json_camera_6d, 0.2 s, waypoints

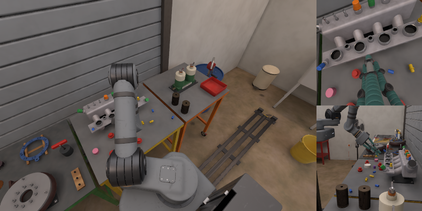R -249 90 892, -46 1 89, 55 -79 29, 16. Base. Camera 1716, 0 -65 -76
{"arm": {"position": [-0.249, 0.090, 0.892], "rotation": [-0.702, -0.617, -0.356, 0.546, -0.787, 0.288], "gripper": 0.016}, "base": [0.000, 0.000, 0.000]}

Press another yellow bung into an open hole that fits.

{"arm": {"position": [-0.233, 0.049, 0.903], "rotation": [-0.615, -0.575, -0.540, 0.573, -0.796, 0.194], "gripper": 0.000}, "base": [0.000, 0.000, 0.000]}
